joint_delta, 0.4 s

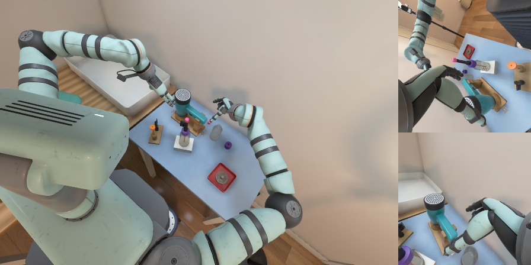R joints 85 51 -65 89 -95 53 -159, 562 -15 235, -27 50 -82, 88 48 0, 61, tips 13 -11 103, 13 89 104, 5 36 62. L joints 88 81 -62 121 125 -69 -20, 455 173 263, 34 12 -93, 2 99 13, 81, tips 12 15 102, 18 -93 102, 4 -93 104. Torso joints 230. Base. Camera 128 -181 835, 45 21 -87, 61 -78 13

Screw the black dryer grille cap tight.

done
